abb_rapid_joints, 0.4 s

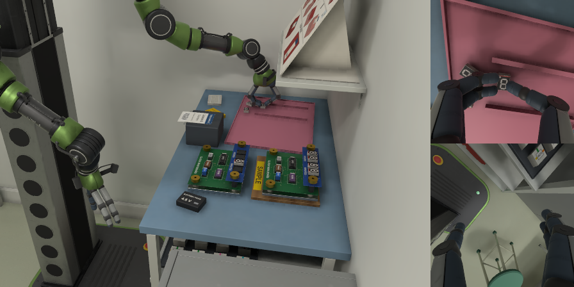R joints 1 -37 91 20 -71 31, 147 -204 722, 26 -13 -96, 70 -65 28, 126, tips 0 -75 146, 12 74 147, -12 74 147. L joints 24 15 61 22 -40 145, 570 413 815, 0 0 -100, 100 3 0, 11, tips 0 14 130, 12 -13 131, -12 -14 131. Torso joints 766. Base. Camera 600 -1062 1503, -13 85 -51, 99 15 2
T_ROB_R: MoveAbsJ [0.6,-37.2,91.3,19.5,-71.1,30.9], vmax, fine, tool0;
T_ROB_R: g_MoveTo 126.1;
T_ROB_R: Set_thumb [0.0,-74.9,145.6];
T_ROB_R: Set_index [11.5,73.7,146.7];
T_ROB_R: Set_middle [-11.5,73.7,146.7];
T_ROB_L: MoveAbsJ [24.4,15.2,61.2,22.4,-40.4,144.6], vmax, fine, tool0;
T_ROB_L: g_MoveTo 10.9;
T_ROB_L: Set_thumb [0.0,14.4,129.6];
T_ROB_L: Set_index [11.5,-13.2,131.5];
T_ROB_L: Set_middle [-11.5,-14.0,131.1];
Set_torso [765.9];
Set_base [0.0,0.0,0.0];

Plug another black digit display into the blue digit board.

T_ROB_R: MoveAbsJ [0.5,-37.2,91.3,19.5,-71.1,31.0], vmax, fine, tool0;
T_ROB_R: Set_index [11.5,73.6,146.7];
T_ROB_R: Set_middle [-11.5,73.6,146.7];
T_ROB_L: MoveAbsJ [24.4,15.2,60.9,22.4,-40.4,144.6], vmax, fine, tool0;
T_ROB_L: g_MoveTo 0.0;
T_ROB_L: Set_thumb [0.0,8.6,125.8];
T_ROB_L: Set_index [11.5,-7.9,127.8];
T_ROB_L: Set_middle [-11.5,-8.4,128.5];
